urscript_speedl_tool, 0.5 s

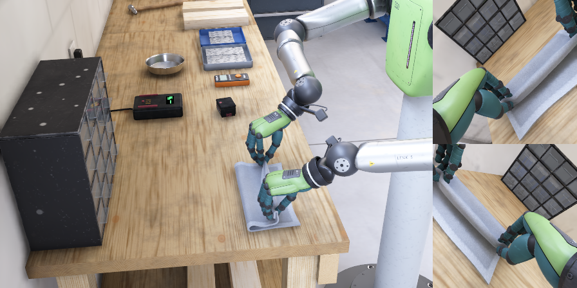R 85 770 1178, -22 97 -10, -88 -25 -40, 1, tips 15 31 124, 21 48 125, 5 47 126, -12 47 121, -28 48 109. L 96 772 973, -26 97 5, 94 26 -21, 1, tips 16 -33 125, 22 -49 125, 4 -49 126, -12 -47 122, -27 -49 109. Camera 810, -2 52 85, 100 4 0

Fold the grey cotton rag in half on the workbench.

speedl(in_tool([0.000, -0.003, 0.004, -0.01, 0.00, 0.00]), a=5) # right
rq_move(255) # right
set_thumb([0.000, -0.005, 0.001]) # right
set_index([0.001, 0.006, 0.003]) # right
set_middle([-0.001, 0.006, 0.002]) # right
set_ring([-0.001, 0.005, 0.001]) # right
set_little([-0.001, 0.005, 0.001]) # right
speedl(in_tool([0.000, 0.003, 0.005, 0.01, 0.00, 0.01]), a=5) # left
rq_move(255) # left
set_thumb([-0.001, 0.005, 0.002]) # left
set_index([0.000, -0.006, 0.002]) # left
set_middle([0.000, -0.005, 0.001]) # left
set_ring([-0.001, -0.005, 0.000]) # left
set_little([-0.002, -0.005, 0.001]) # left
